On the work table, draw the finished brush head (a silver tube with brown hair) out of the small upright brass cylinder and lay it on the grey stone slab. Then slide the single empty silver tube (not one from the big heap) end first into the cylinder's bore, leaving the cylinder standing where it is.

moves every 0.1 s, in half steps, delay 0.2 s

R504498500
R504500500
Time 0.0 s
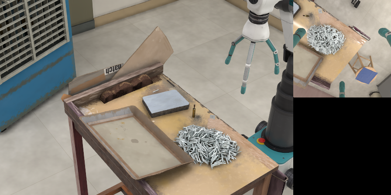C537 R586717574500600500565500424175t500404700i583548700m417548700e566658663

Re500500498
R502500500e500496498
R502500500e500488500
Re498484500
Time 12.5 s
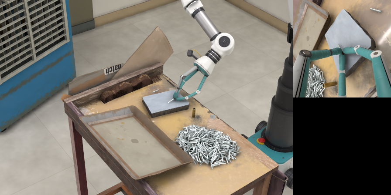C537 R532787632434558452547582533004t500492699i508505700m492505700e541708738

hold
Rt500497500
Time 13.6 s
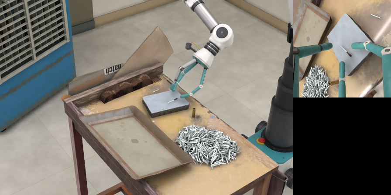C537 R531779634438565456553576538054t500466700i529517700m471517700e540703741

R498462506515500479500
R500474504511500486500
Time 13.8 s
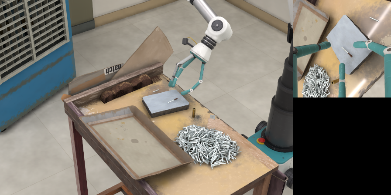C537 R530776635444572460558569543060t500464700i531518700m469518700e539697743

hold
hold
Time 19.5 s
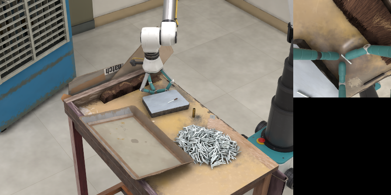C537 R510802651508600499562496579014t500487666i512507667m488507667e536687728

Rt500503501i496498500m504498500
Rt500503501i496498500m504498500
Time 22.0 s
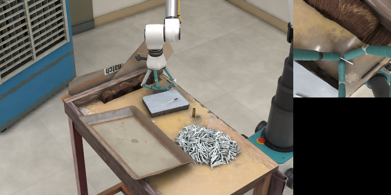C537 R514802656508600497577496563012t500489666i511506667m489506667e536687735

R504486500500490500500t500494502
R506486500500478500500t500496502
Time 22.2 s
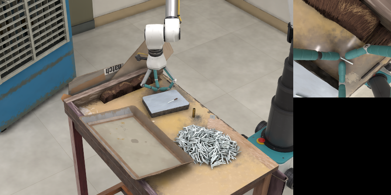C537 R514802656508600497577496563014t500487667i512507667m488507667e536687735

R508488500500468500500t500501500
R508492500500462500500t500503499
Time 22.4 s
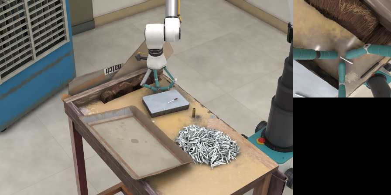C537 R514801656508600497576496565017t500483668i512507667m488507667e536687735

R508494500500460500500e498496492
R510496500500462500500e498496492
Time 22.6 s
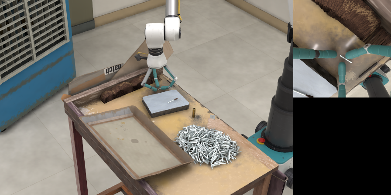C537 R514801656508600498571496570018t500482669i512507667m488507667e536686735

R510496500500464500500e498496492
hold
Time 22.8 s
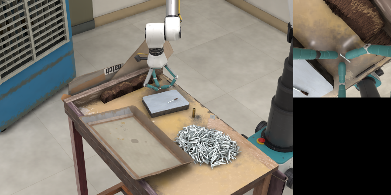C537 R515800656509600499561496579016t500485668i512507667m488507667e536686735

R504496500500486500500
R504498500
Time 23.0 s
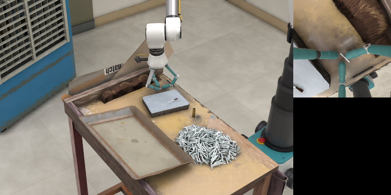C537 R516800656509600500553496585016t500485668i512507667m488507667e536685734

hold
hold
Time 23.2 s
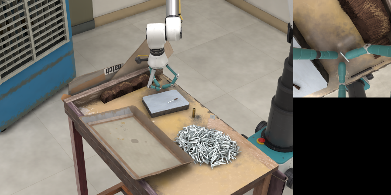C537 R516800656509600500550496587016t500485668i512507667m488507667e536685734

R502498500500498500500
R502500500500490500500t500503498i497498498m503498498
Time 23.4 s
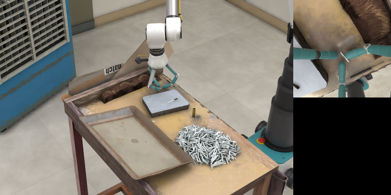C537 R516800656509600500549496587016t500485668i512507667m488507667e536685734

R502504500500482500500t500502500i499500500m501500500
R502508500500482500500i500500501
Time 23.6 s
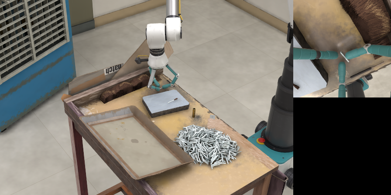C537 R516800656509600500548496588015t500485667i512507667m488507667e536685734

R502510500m499501501
R502510500
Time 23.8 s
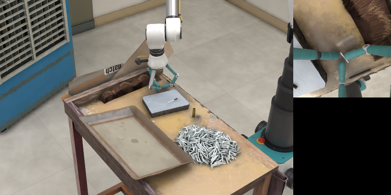C537 R516801656509600500544496590013t500487667i511506667m489506667e536686734

R504510500
R504508500t500499501
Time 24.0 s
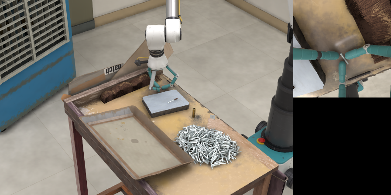C537 R516802656509600501541496591013t500487667i512507668m489507667e536686733

R504504500t500498501
R504502502
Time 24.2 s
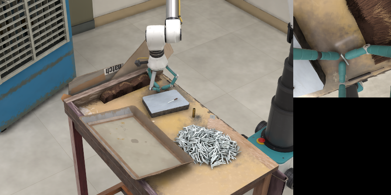C537 R515802656509600500541496591013t500488666i511507667m488507667e536686733

Rt500501501i498499500m502499500
Rt500503501i496498500m504497500
hold
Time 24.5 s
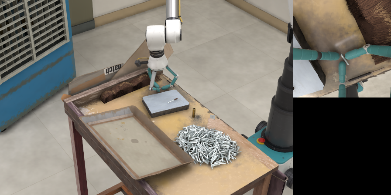C537 R515802656509600500541496591013t500487666i511507667m489507667e536687733

Rt500503501i496498500m504498500
Rt500503501i496498500m504498500
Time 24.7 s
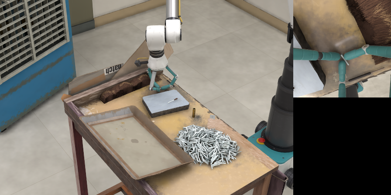C537 R515802656509600500541496591007t500490666i509505667m491505667e536687733

Rt500503501i501500500m500501500
Rt500504501i501500500m500501499
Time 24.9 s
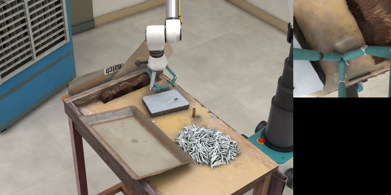C537 R515802656509600500541496591004t500492666i507505667m492504668e536687733

Rt500504501
R504500502t500499500i499499499m502499499
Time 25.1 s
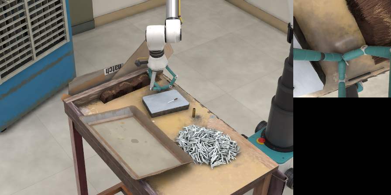C537 R515802656509600500541496591003t500495667i508505667m493504668e536687733

Rt500500499i495497498m505497498
R504502502t500501498m505496497
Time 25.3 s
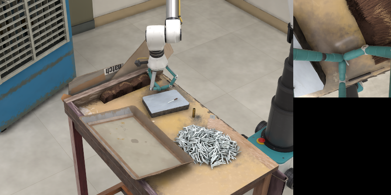C537 R515802656509600501541496591002t500496667i509505667m493505667e536687733

Rt500503498i494497497m506497497
hold
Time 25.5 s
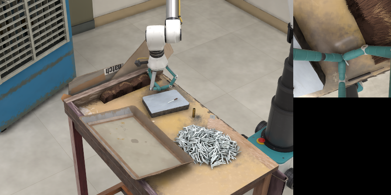C537 R515802656509600501541496591001t500495666i508504667m494503667e536687733

hold
R504492500
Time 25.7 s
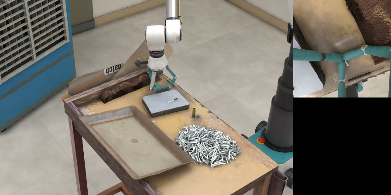C537 R515802656509600501541496591001t500495666i508504666m494502667e536687733

R504482500
R504466500t500502499i495497498
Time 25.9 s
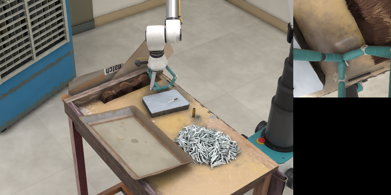C537 R516802656509600501541496591001t500495666i508504666m494502667e536687733

R504450498500500502500t500501500i496498499m504499498
R510434490496500508500
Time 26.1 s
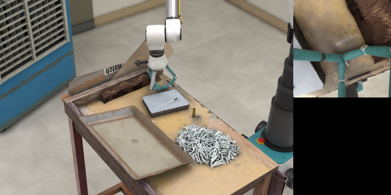C537 R516800656509600501541496591001t500495666i508504667m494502667e536686734

R519428479489500516500
R529436469483502525500
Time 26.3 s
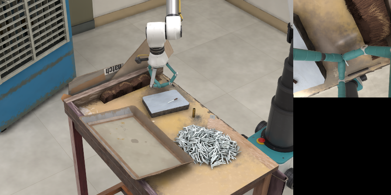C537 R516796656508600500541497591001t500495666i508504667m494503667e536684735

R538452460476502533500t500502499e508488546
R542468452472502537500e508502542
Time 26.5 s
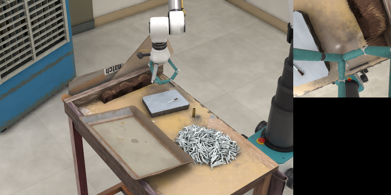C537 R517790654502600496541503591001t500495666i508504667m494503667e537682739

R544474448470500539500e507510530
R548478446468500541500
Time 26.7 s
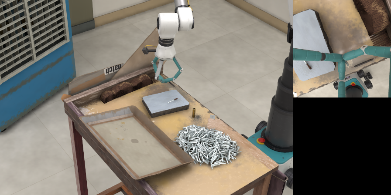C537 R519788651494599491541510591001t500495666i508505667m494503667e537682741

R549476444468500541500i496497498
R548478446468502541500t500503499i495497497m505498497
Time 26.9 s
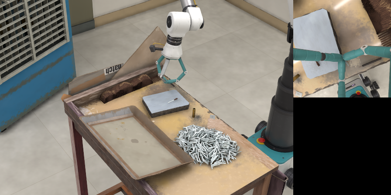C537 R522786645481596482539525589001t500495666i508505667m494503667e538683744

R546478446468502541500t500503498i494497497
R547480444468500541500
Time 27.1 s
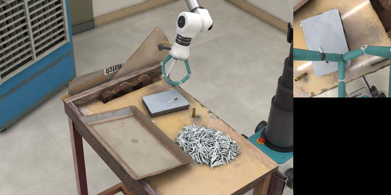C537 R524784641473593476536533587001t500495666i508504667m494503667e538684744

R545480444468500541500
R545480444468500541500
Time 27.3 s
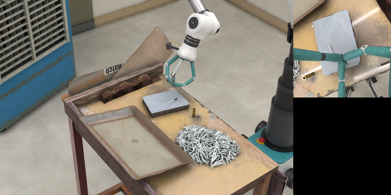C537 R527782635460585467531547583001t500495666i508505667m494503667e538690743

R545480444468500541500
R545482444468500543500i495497497
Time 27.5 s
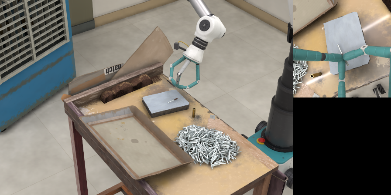C537 R530780631451577460526557578001t500495666i508505667m494503667e538695740

R545482444468502543500
R545484444468502543500
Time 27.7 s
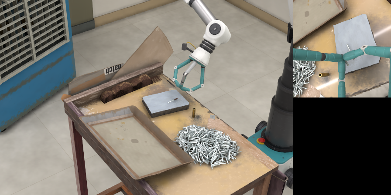C537 R532779627445570455521563574001t500495666i508505667m494503667e538697739

R543484444468502543500t500502499
R543484444468500543500t500503499
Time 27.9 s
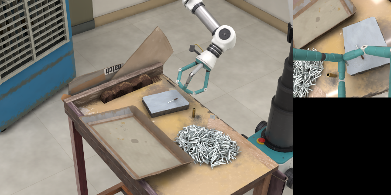C537 R535777622437560450513571569001t500495666i508505667m494503667e539703734

R540484446468500541500t500502499e523564425
R536490454470500537500i496498498m504499498e525556431
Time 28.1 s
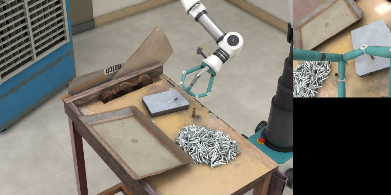C537 R537775617430548446505578562001t500495666i508504667m494502667e540709728

R530500461474500533500
R521516473483500523500
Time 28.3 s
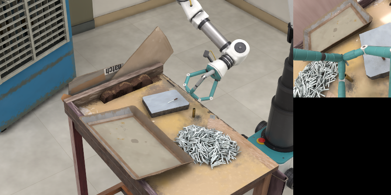C537 R540773613426535442496583555001t500495666i508504667m494502667e542715722

R515532481
R510540490
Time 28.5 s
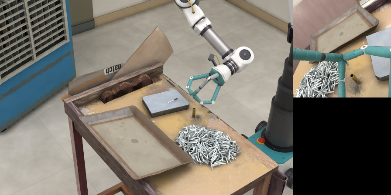C537 R542773609423522440487586549001t500495666i508505667m494503667e545721714

R506540494
R504528498
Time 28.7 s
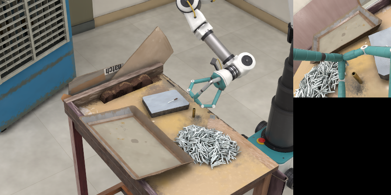C537 R543776608423520440485587547001t500495666i508505667m494503667e546723712

R502516500
hold
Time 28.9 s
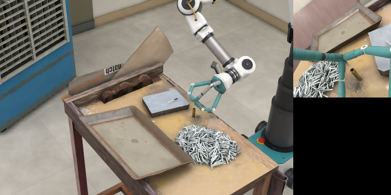C537 R543779608422520440485587547001t500495666i508505667m494503667e547725712

hold
hold
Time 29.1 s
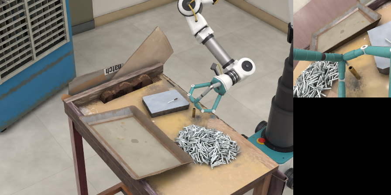C537 R543780608422520440485587547001t500495666i508505667m494503667e548725712

hold
R504500500
R504504500
R504506502
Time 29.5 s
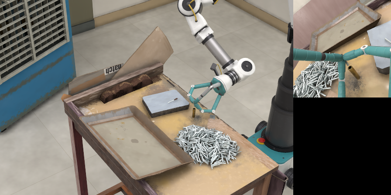C537 R543780608423520440485587547001t500495666i508505667m494503667e547725712

R504506502
R504504500
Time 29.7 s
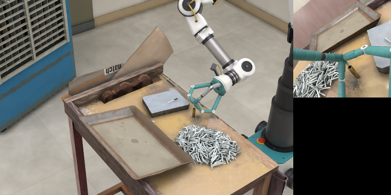C537 R543780608423520440485587547001t500495666i508505667m494503667e548726712

R502504498
hold
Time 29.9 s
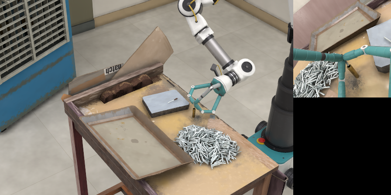C537 R543781608423520440485587547001t500495666i508505667m494503667e548726712

R500502498
R502504498
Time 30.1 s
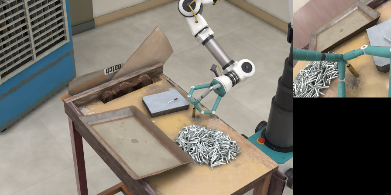C537 R543782608423520440485587547001t500495666i508505667m494503667e548726712

R502504498
R504506498
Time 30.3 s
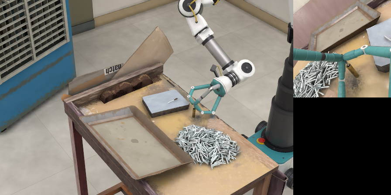C537 R543782608423520440485587547001t500495666i508505667m494503667e548726712

R502506500
hold
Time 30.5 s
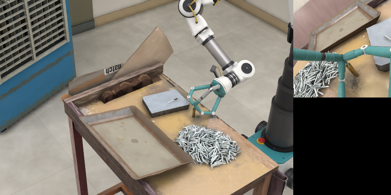C537 R543783607423520440485587547001t500495666i508505667m494503667e548727711

hold
R502498500
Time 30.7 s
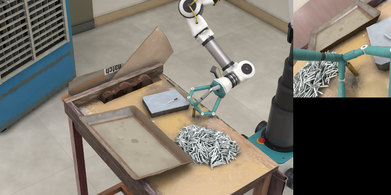C537 R543783607423520440485587547001t500495666i508505667m494503667e548727711

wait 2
Rt500501499i497498498m503499498
Rt500497500i499499499m500501499
Rt500494501i502501500m496503500
